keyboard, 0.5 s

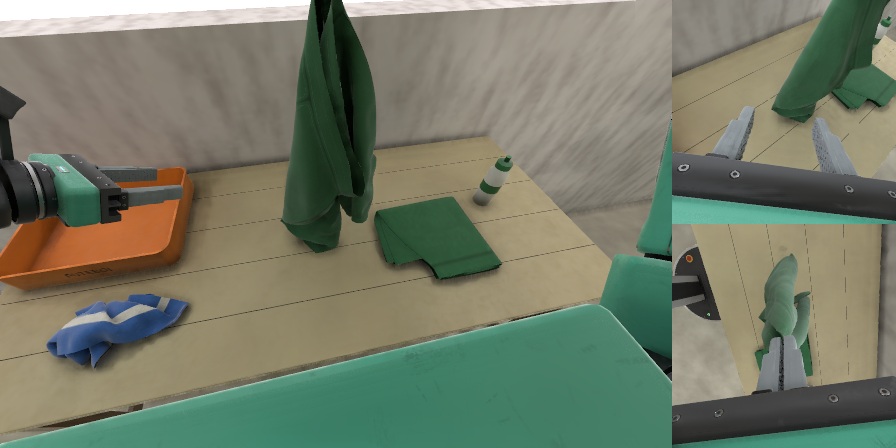R -18 51 458, -10 100 -2, -21 0 98, 2. L -272 274 294, 49 55 68, 81 0 -58, 60. Base. Head -12 52. Camera 658, 0 79 61, 100 0 0

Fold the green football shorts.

R> a8 r4 s1 i1 l3 x1 L> d3 f27 s9 i5 e1 l4
